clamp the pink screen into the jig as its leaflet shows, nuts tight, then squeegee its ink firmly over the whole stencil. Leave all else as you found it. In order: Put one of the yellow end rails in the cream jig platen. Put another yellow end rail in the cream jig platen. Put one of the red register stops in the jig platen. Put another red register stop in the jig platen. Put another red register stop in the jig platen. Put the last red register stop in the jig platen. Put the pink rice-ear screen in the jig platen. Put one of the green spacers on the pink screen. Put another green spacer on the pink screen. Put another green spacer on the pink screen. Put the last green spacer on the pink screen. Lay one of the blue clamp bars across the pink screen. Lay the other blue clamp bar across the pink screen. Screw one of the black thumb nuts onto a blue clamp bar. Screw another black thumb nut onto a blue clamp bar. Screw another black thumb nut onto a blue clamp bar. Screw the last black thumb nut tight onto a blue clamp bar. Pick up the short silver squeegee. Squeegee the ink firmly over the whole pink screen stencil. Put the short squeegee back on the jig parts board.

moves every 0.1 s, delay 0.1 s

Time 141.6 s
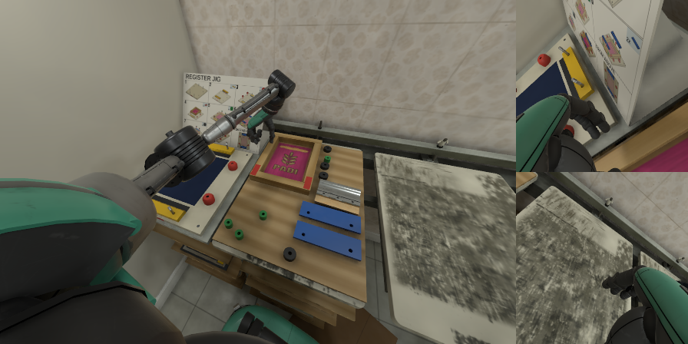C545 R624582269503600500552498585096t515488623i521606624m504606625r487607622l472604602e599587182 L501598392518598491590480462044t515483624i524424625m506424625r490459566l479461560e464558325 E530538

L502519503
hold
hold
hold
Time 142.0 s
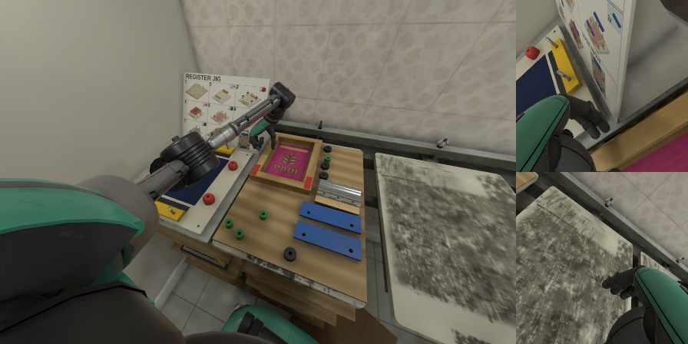C545 R624582269503600500552498585096t515488623i521606624m504606625r487607622l472604602e599587182 L502605393519598492590479462044t515483624i524424625m506424625r490459566l479461560e465560323 E530538

hold
hold
L501503503
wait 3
L503506500
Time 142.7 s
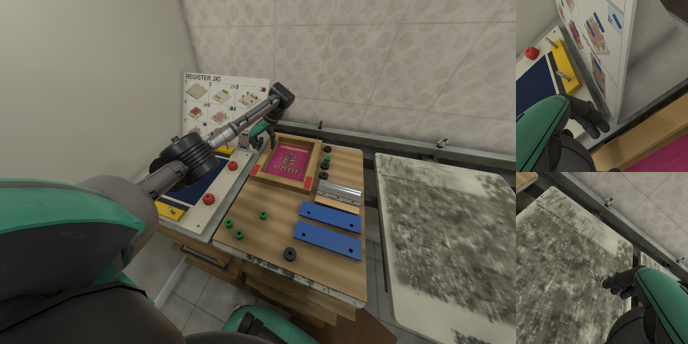C545 R624582269503600500552498585096t515488623i521606624m504606625r487607622l472604602e599587182 L502605393519598492590479462044t515483624i524424625m506424625r490459566l479461560e465560323 E530538

L504510499
L503513499
L503513501
L503514502
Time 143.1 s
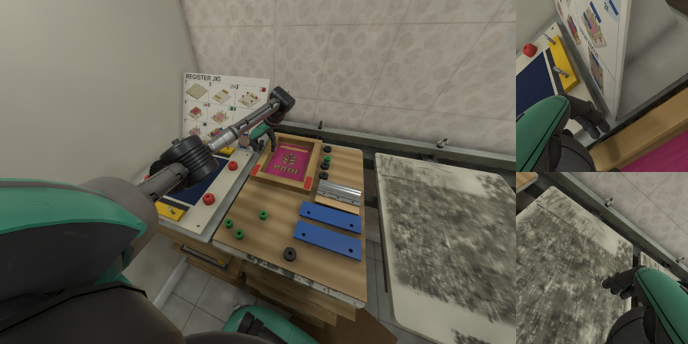C545 R624582269503600500552498585096t515488623i521606624m504606625r487607622l472604602e599587182 L502608392519598492590479462044t515483624i524424625m506424625r490459566l479461560e465562323 E530538

L503515502
L502515502
L502514502
L503509502
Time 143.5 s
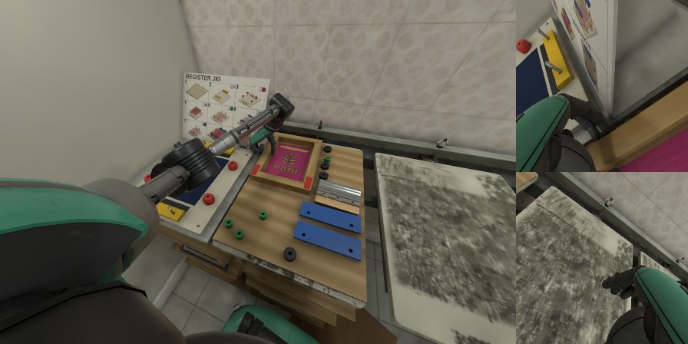C545 R624582269503600500552498585096t515488623i521606624m504606625r487607622l472604602e599587182 L502613392519598492590479462044t515483624i524424625m506424625r490459566l479461560e465563322 E530538

L503505502
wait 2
Lt500495500i500505500m500505500
hold
Lt500495500m500505500
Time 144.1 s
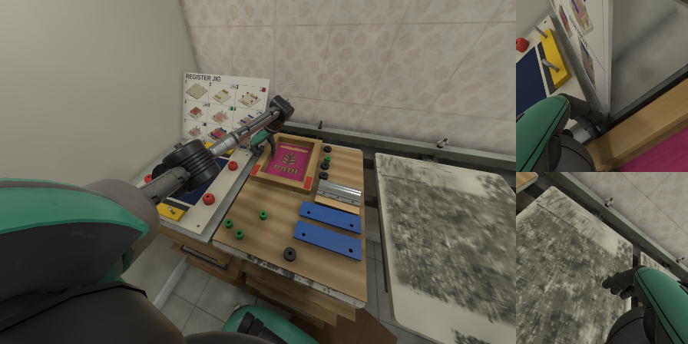C545 R624582269503600500552498585096t515488623i521606624m504606625r487607622l472604602e599587182 L502614392519598492590479462042t515482624i524425625m506425625r490459566l479461560e465564322 E530538

Lt500496500i500504500m500505500
Lt500496500i500504500m500505500
Lt500496500i500504500m500505500
Lt500496500i500504500m501500500
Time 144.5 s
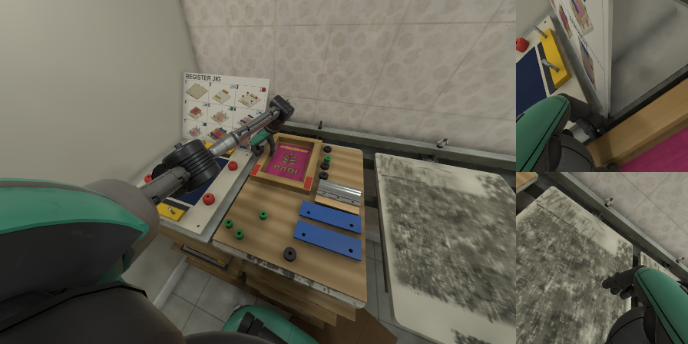C545 R624582269503600500552498585096t515488623i521606624m504606625r487607622l472604602e599587182 L502614392519598492590479462030t515476624i524431625m506431625r490459566l479461560e465564322 E530538

Lt500495499i499502500m500503499
Lt501480494i499509497m500510496r500500497l500499498
Lt503468488i498515495m499517493l500500497
L503497502t504464485i498518494m499518492r500500497
L502488502t504464485i497518494m499519492r500500497l501500498
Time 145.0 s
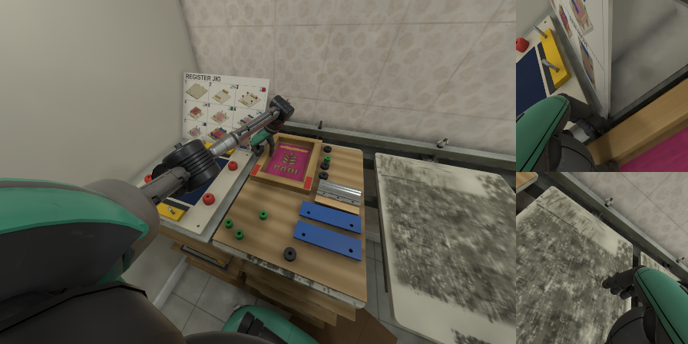C545 R624582269503600500552498585096t515488623i521606624m504606625r487607622l472604602e599587182 L502614392519598492590480462025t515473624i524434625m506433625r490459564l479461558e465564322 E530538

L502479502r500500497l501499498
L502475502t504464484r500500497l501499498
L503475502t504462484m499517493r500500497l500500498
L502476503
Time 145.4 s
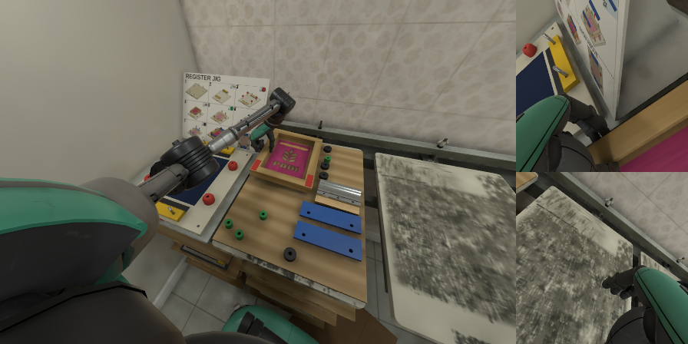C545 R624582269503600500552498585096t515488623i521606624m504606625r487607622l472604602e599587182 L502607392518598493590480462024t516474625i523435625m506434625r490459561l479460555e465562323 E530538

L502475502r500499497l500500498e476493505
L501474500e473493504
L498476492e464493504
L494479481r499499498l500499499e447487503
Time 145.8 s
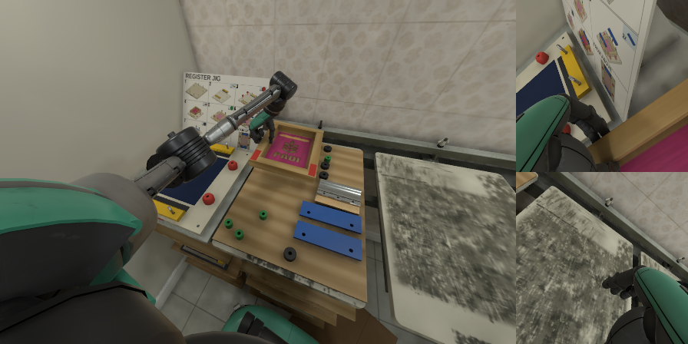C545 R624582269503600500552498585096t515488623i521606624m504606625r487607622l472604602e599587182 L501596392518598493591481462024t516474625i522434625m505434625r490459558l479460553e464557324 E530538

L488486469499500498500e432482502
L484495460e426484496
L480502456t503462483r500499499l500499499e427488490
L477502457497500497500e430490484
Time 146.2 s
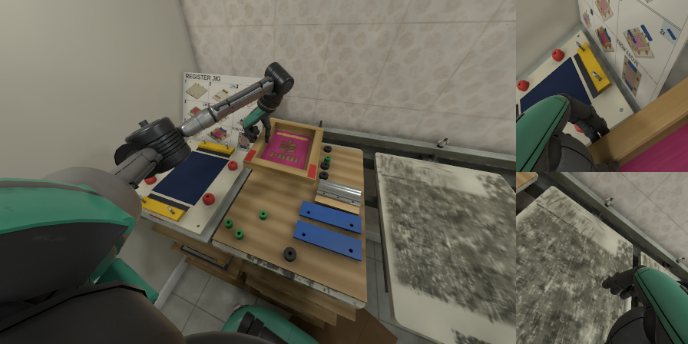C545 R624582269503600500552498585096t515488623i521606624m504606625r487607622l472604602e599587182 L497590381519598494590480462024t516474625i522434625m505435625r490458556l478459552e448551326 E530538

L471501464e429486479
L463500473497500497500e429482474
L457502484
L454501494497500497500
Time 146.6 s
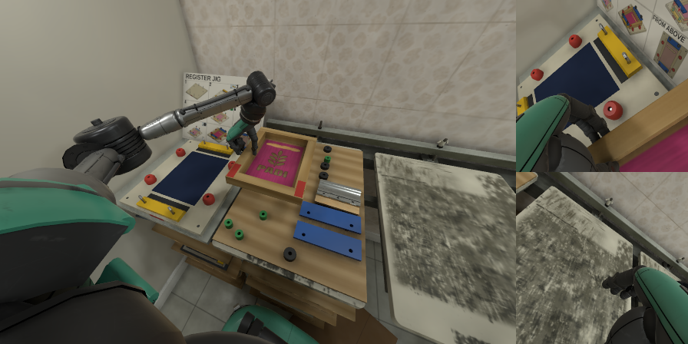C545 R624582269503600500552498585096t515488623i521606624m504606625r487607622l472604602e599587182 L484590366521597492590477462024t516474625i522434625m505434625r490457556l478458551e429547323 E530538

L452501501
L452500504t502463484i499517495
L453500506499500498500
L454500508
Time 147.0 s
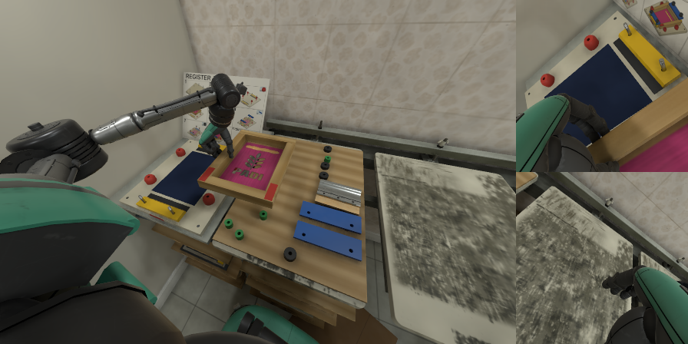C545 R624582269503600500552498585096t515488623i521606624m504606625r487607622l472604602e599587182 L464590365523597491589475463024t516474625i523434625m505434625r490457556l478458551e412543314 E530538

L453500509499500498500
L453500509498500498500
L454500510
L454501510
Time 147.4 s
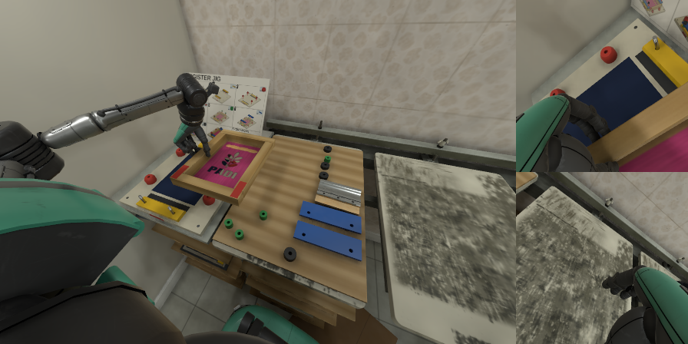C545 R624582269503600500552498585096t515488623i521606624m504606625r487607622l472604602e599587182 L445590368525596490589473463024t515473625i523434625m506434625r490457556l478458551e401538304 E530538

L454501511
L454500511499500498500
L455501511
L456503511
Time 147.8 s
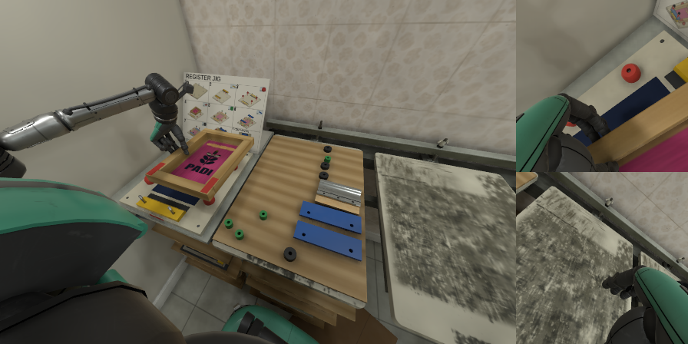C545 R624582269503600500552498585096t515488623i521606624m504606625r487607622l472604602e599587182 L425590373525596489589472463024t515474625i523434625m506434625r490457556l478458551e395534297 E530538

L463509509
L473518506
L486524504
L495525502
